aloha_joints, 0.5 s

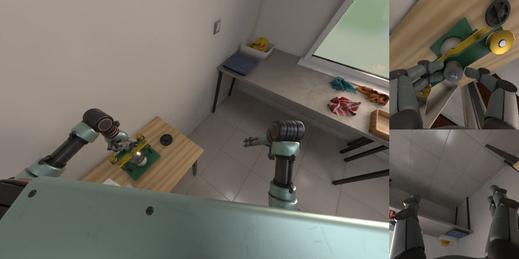R joints 0 7 127 1 -110 -89, 436 -283 263, 27 -11 -96, 1 99 -11, 126, tips 0 -75 146, 12 74 147, -12 74 147. L joints -13 53 122 51 -96 133, 352 383 231, 0 0 -100, 31 -95 0, 35, tips 0 27 130, 12 -25 131, -12 -26 131. Torso joints 895. Base. Camera 121 9 842, 53 6 -85, 12 -99 0
[-0.231, 0.926, 2.121, 0.898, -1.683, 2.324, 0.28, 0.000, 0.027, 0.130, 0.012, -0.025, 0.131, -0.012, -0.026, 0.131, -0.003, 0.128, 2.208, 0.010, -1.927, -1.552, 1.00, 0.000, -0.075, 0.146, 0.012, 0.074, 0.147, -0.012, 0.074, 0.147, 0.895, 0.000, 0.000, 0.000]

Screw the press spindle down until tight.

[-0.241, 0.942, 2.126, 0.907, -1.666, 2.251, 0.21, 0.000, 0.026, 0.130, 0.012, -0.018, 0.130, -0.012, -0.018, 0.130, -0.004, 0.129, 2.208, 0.011, -1.927, -1.551, 1.00, 0.000, -0.075, 0.146, 0.012, 0.074, 0.147, -0.012, 0.074, 0.147, 0.895, 0.000, 0.000, 0.000]
